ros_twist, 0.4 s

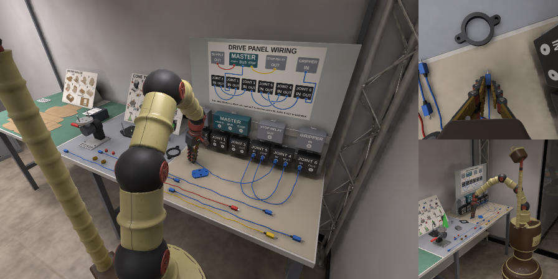R 561 386 24, 1 19 -98, 100 -2 0, 13. Base. Camera -60 -323 736, 62 58 -54, 67 -74 -3

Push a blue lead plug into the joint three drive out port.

twist: {linear: {x: 0.017, y: -0.046, z: 0.073}, angular: {x: 0.00, y: 0.00, z: -0.14}}
gripper: {position: 0.000}
cmd_vel: {linear: {x: 0.000, y: 0.000}, angular: {z: 0.000}}
